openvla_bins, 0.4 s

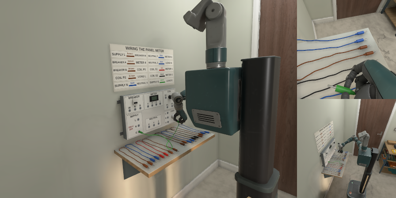R 222 182 1167, -37 79 48, 92 39 7, 1, tips 18 35 106, 20 56 108, 7 46 62, -10 43 56, -22 42 51. Base. Camera 474, -6 -99 -15

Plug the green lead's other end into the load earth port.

118 141 166 142 58 120 0 129 134 122 130 122 122 128 128 128 128 128 128 128 128 128 128 128 128
